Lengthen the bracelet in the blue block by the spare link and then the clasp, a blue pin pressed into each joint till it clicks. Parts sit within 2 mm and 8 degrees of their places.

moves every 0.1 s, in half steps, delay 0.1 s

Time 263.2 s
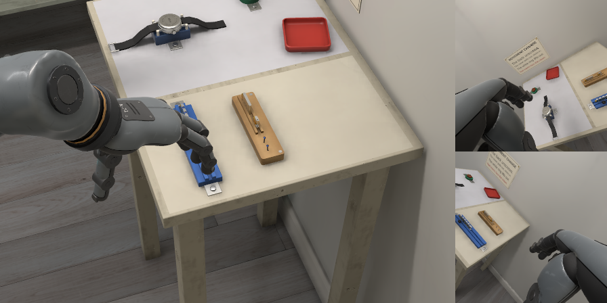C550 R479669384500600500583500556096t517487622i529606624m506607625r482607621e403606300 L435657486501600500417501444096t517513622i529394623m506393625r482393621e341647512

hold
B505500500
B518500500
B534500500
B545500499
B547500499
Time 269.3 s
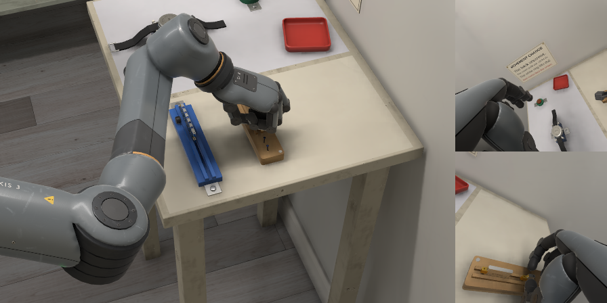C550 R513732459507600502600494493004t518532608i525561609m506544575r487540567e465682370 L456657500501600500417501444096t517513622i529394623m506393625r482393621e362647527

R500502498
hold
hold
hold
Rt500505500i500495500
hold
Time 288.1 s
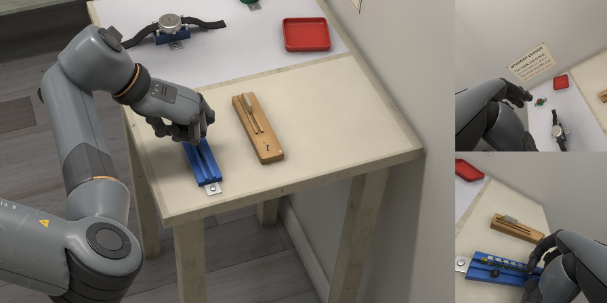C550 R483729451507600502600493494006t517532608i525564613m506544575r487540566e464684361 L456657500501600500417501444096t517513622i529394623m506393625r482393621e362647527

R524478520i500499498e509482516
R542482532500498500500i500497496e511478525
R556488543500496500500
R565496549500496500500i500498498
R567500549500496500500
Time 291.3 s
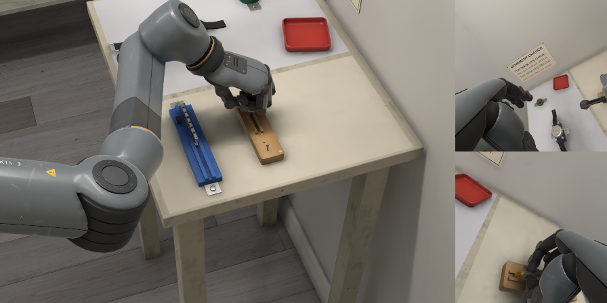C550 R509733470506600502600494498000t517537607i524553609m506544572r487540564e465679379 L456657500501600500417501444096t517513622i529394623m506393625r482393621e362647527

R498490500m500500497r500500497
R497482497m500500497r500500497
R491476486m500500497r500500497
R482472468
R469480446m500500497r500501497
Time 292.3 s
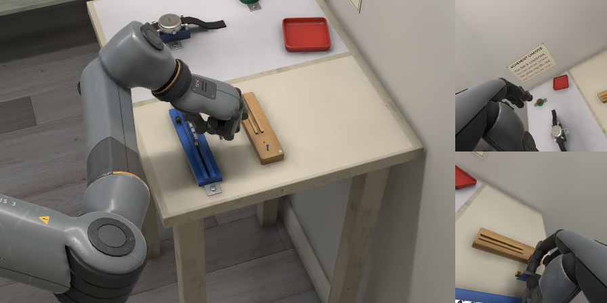C550 R495728447507600503600493498000t517537607i524553609m506544564r487542557e465679355 L456657500501600500417501444096t517513622i529394623m506393625r482393621e362647527

R473518466
R483516482
R491512494498500500500
R494506499
hold
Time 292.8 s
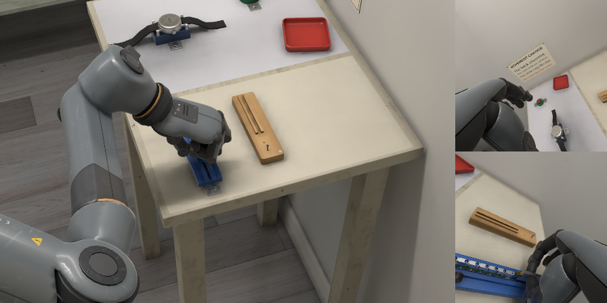C550 R491731442507600502600493498000t517537607i524553609m506544563r487542557e464681350 L456657500501600500417501444096t517513622i529394623m506393625r482393621e362647527

hold
R500500500
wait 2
R502502500
R502504500
R500506500
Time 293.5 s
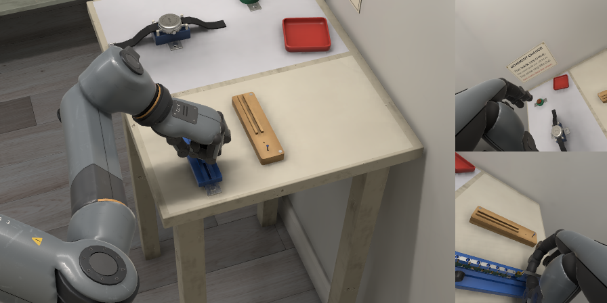C550 R491732442507600502600493498000t517537607i524553609m506544563r487542557e464681350 L456657500501600500417501444096t517513622i529394623m506393625r482393621e362647527

R500508500
R500508500
R500508500
R500506500
hold
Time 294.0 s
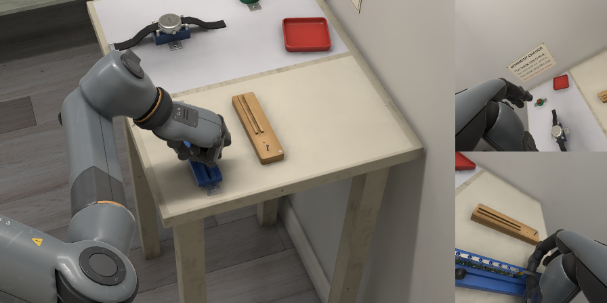C550 R491734442507600502600493498000t517537607i524553609m506544563r487542557e463682351 L456657500501600500417501444096t517513622i529394623m506393625r482393621e362647527

R500502502
R499502506
R496500507
R496500507
R498500508e505494507
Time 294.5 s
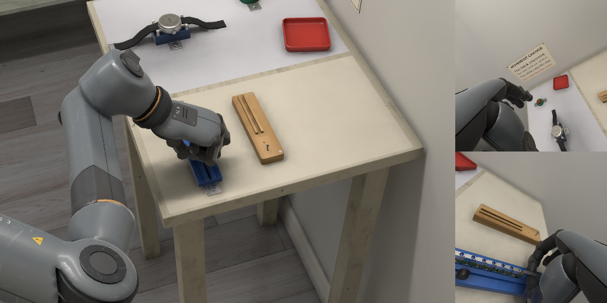C550 R491734444507600502600493498000t517537607i524553609m506544563r487542557e463682352 L456657500501600500417501444096t517513622i529394623m506393625r482393621e362647527

R496500507
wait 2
R500500502t501503499i500495497m500501500r500501499
hold
Ri500496498
Rt500501500i500499500r500499500
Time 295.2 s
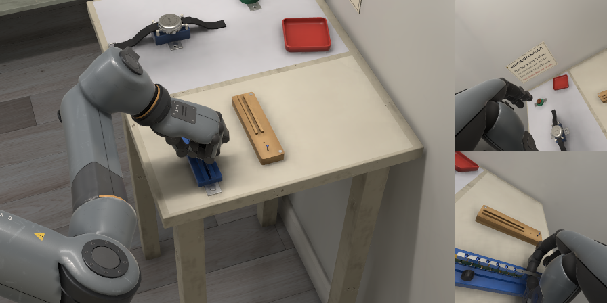C550 R490734444507600502600493498000t517537607i524553609m506545563r486543556e464681353 L456657500501600500417501444096t517513622i529394623m506393625r482393621e362647527

Rt500499500i500501500m500499500r500499501
Rt500498500i500502500
Rt500498500i500502500
Rt500497500i500503500
Rt500495500i500506500m500500502r500500501
Rt501497500m500500506r500499505
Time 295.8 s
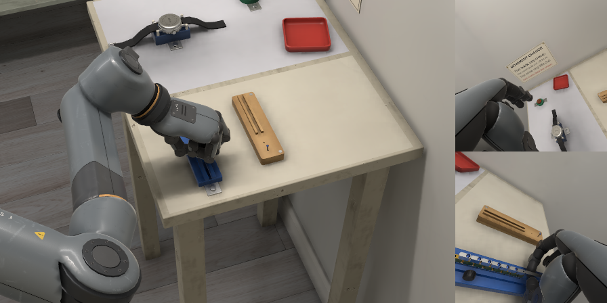C550 R490734445507600502600493498001t517533607i525557609m506544564r487542557e464681353 L456657500501600500417501444096t517513622i529394623m506393625r482393621e362647527

Ri500504500m500499507r500498506
Rm500499507r500498506
Rm500500505r500499505
R500496500m500501504r500500503
R500490498
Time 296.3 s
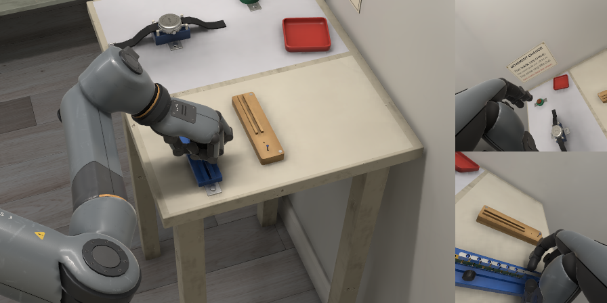C550 R490734445507600502600493498004t517532607i525561609m506543573r487540566e464681353 L456657500501600500417501444096t517513622i529394623m506393625r482393621e362647527

R500484498
R504480499500500502500r500500501
R522478503496500509500
R544480503494502517500
R566484506493504523500
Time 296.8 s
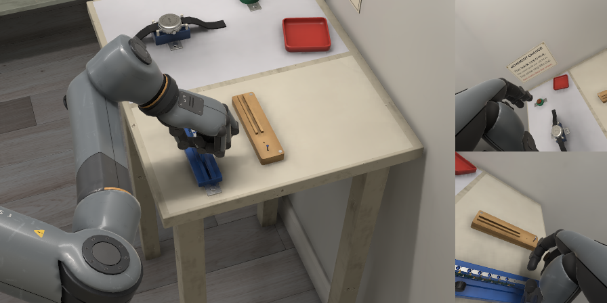C550 R495729445500600499600500497005t517532607i525561609m506544574r487540567e465678354 L456657500501600500417501444096t517513622i529394623m506393625r482393621e362647527

R578492507490504527500
R582498507490504529500
R578502507490504527500
R562506505494502519500
R542510503495502513500
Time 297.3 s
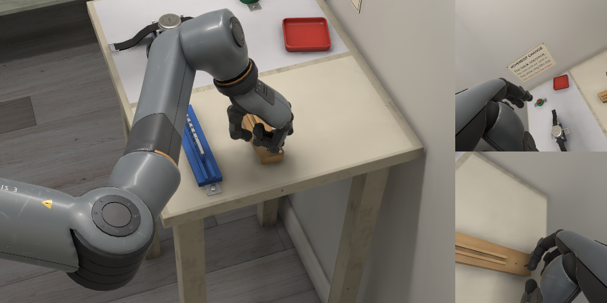C550 R515728446475597491597524493005t517532607i525561609m506544575r487540567e468674366 L456657500501600500417501444096t517513622i529394623m506393625r482393621e362647527

R522516501e502494521
R506520499
R500518498500500500500
R500514500
hold
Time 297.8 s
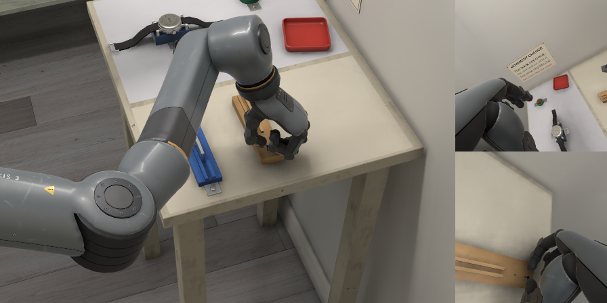C550 R517733446472595490596527492005t517532607i525561609m506544575r487540567e468674369 L456657500501600500417501444096t517513622i529394623m506393625r482393621e362647527

hold
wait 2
Rt500504501i500495500
hold
Rt500504500i500495500
Rt500504500i500495500
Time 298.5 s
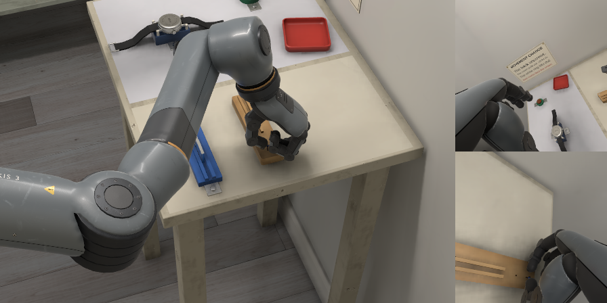C550 R517733446472596490596527492000t518535608i525557609m506544575r487540567e468675369 L456657500501600500417501444096t517513622i529394623m506393625r482393621e362647527

Ri500495500
Rt500503500i500495500
Rt500501500
Rt500501499i500499499m500500499r500500499
Rm500500498r500501498
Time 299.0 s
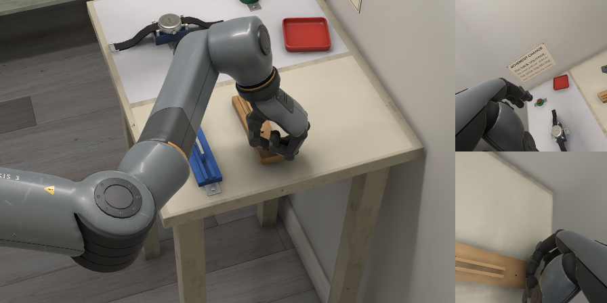C550 R517733446472596490596527492000t517537608i524552610m506544574r487540567e468674369 L456657500501600500417501444096t517513622i529394623m506393625r482393621e362647527

Rt501503499i500498499
R500498500m500500498r500500498
R500492500r500500498
R498486500t500502499
R500478500m500500499
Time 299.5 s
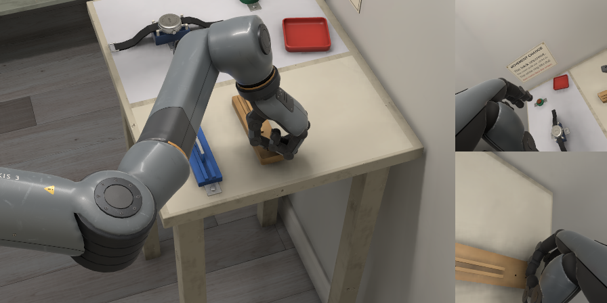C550 R517732446472596490596527492000t517538608i524551609m506544572r487541564e468674369 L456657500501600500417501444096t517513622i529394623m506393625r482393621e362647527

R487472501
R462470506504500501500
R434474511506500501500
R415480513505500503500
R418490511505500503500
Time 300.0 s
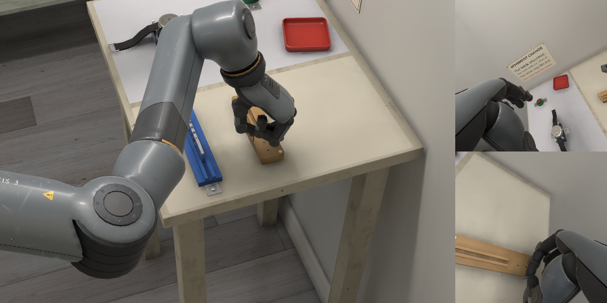C550 R507725448472596493596528493000t517538608i524551609m506544571r487541563e468674365 L456657500501600500417500444096t517513622i529394623m506393625r482393621e362647527

R437498509503500503500e497506487
R462502504502500502500
R485500501
hold
hold
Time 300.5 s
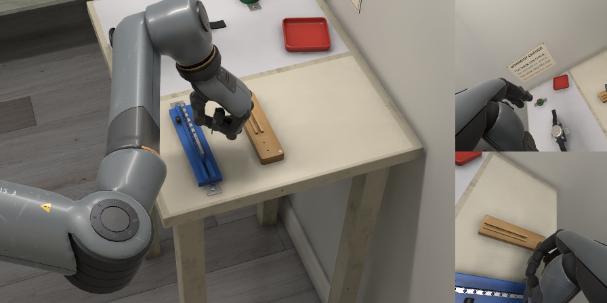C550 R495724450471595496595529494000t517539608i524551609m506544571r487541563e468675363 L456657500501600500417501444096t517513622i529394623m506393625r482393621e362647527

R484500501
R467502501
R467504499
R476504497
R488504497
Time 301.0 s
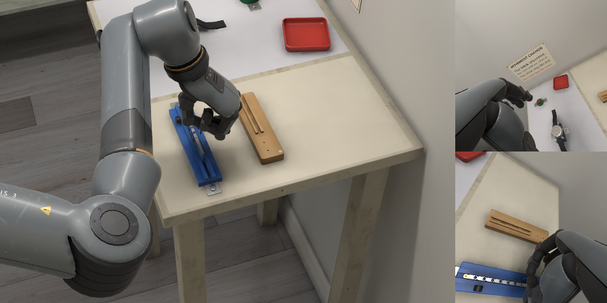C550 R489725450471595496595529494000t517539608i524551609m506544571r487541563e467677362 L456657500501600500417501444096t517513622i529394623m506393625r482393621e362647527

R498504498
R500504498
R500504498
R500504498
R500504500
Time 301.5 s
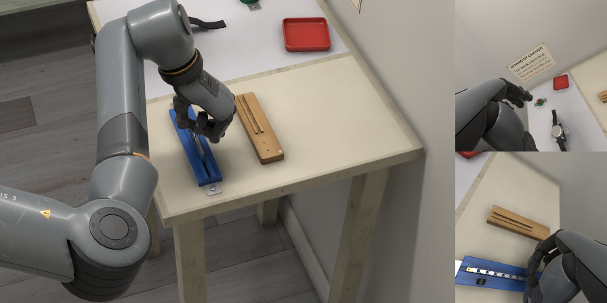C550 R489726449470595496595529494000t517538608i524551609m506544571r487541563e467677362 L456657500501600500417501444096t517513622i529394623m506393625r482393621e362647527

R500504500
hold
hold
hold
R498502498
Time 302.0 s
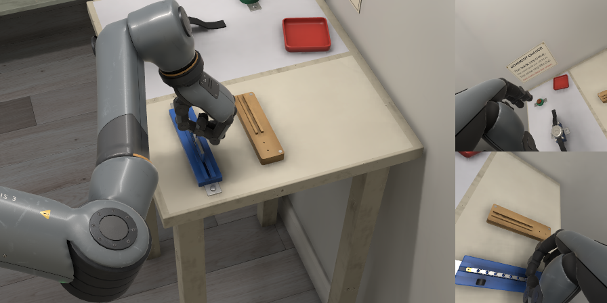C550 R489726449470595496595529494000t517538608i524551609m506544571r487541563e467678362 L456657500501600500417501444096t517513622i529394623m506393625r482393621e362647527

R498506498
R498510498
R498512498
R500512500
R500514500
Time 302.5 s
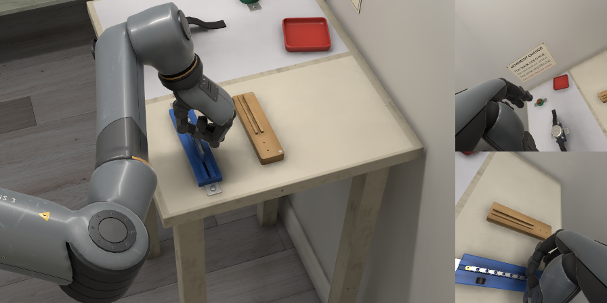C550 R489728449470595496595529494000t517538607i524550609m506544571r487541563e466678361 L456657500501600500417501444096t517513622i529394623m506393625r482393621e362647527

hold
hold
hold
Rt501501500
Rt500499500i500499500
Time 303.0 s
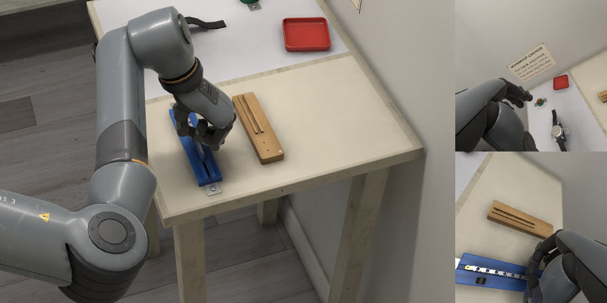C550 R489729449470595496595529494000t516538607i524550609m506544571r487541563e466679361 L456657500501600500417501444096t517513622i529394623m506393625r482393621e362647527

Ri500501500
Rt500498500i500502500
Rt500497500i500504500
Rt500496500i500504500
Rt501491502i501509500m500500502r500500501
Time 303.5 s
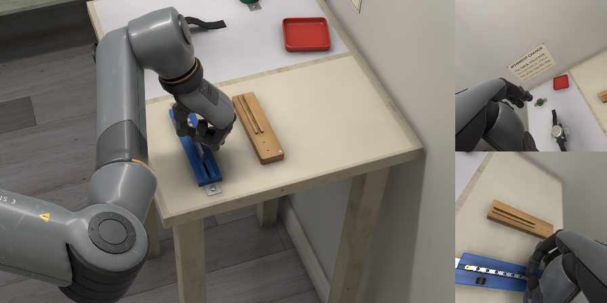C550 R489730449470595496595529494000t516536607i524553609m506544571r487541563e466679361 L456657500501600500417501444096t517513622i529394623m506393625r482393621e362647527

Rt501494500m500500503r500500502
Rt501498500r500500503
Rt500502500m500500502
R500494500501500494500t500502500
R498484500504500482500
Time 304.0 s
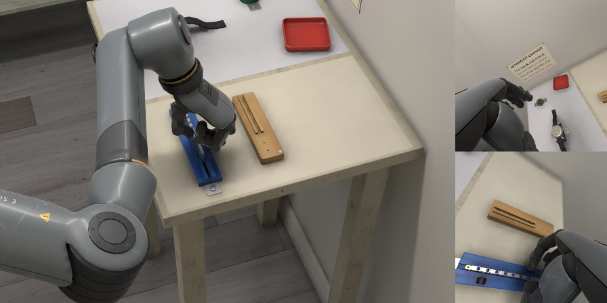C550 R489730449471596496596529494005t517531608i525561609m506544574r487541566e466679361 L456657500501600500417501444096t517513622i529394623m506393625r482393621e362647527

R490482498506500473500
R480486496506502464500
R474496497506502464500
R476504497505500466500e497506493
R484510497503500476500e499504496
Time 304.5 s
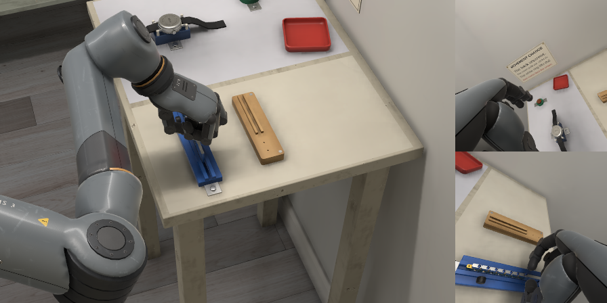C550 R486727448499600501600501494005t517532607i525561609m506544575r487541566e465680358 L456657500501600500417501444096t517513622i529394623m506393625r482393621e362647527

R494512499
R498514500500500498500
R500514500
R500514500
R498518500i500501502
